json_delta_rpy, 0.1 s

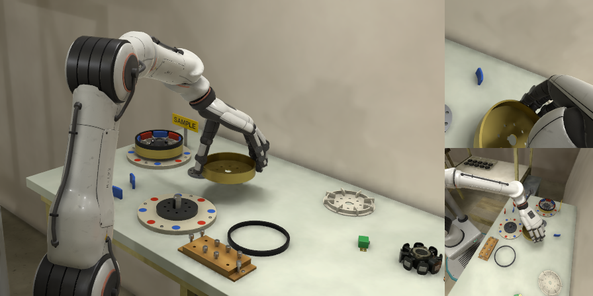R 536 406 935, 0 0 -100, 100 -8 0, 134, tips 22 -13 176, 30 143 177, 5 142 178, -18 135 173, -40 136 152. Base. Camera -106 -846 1544, 41 83 -37, 90 -43 4

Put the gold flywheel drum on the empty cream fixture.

{"arm": {"position": {"x": -6.9, "y": -2.0, "z": 2.1}, "rotation": {"roll": 0.4, "pitch": 0.2, "yaw": 4.3}, "grip": 0.87}}
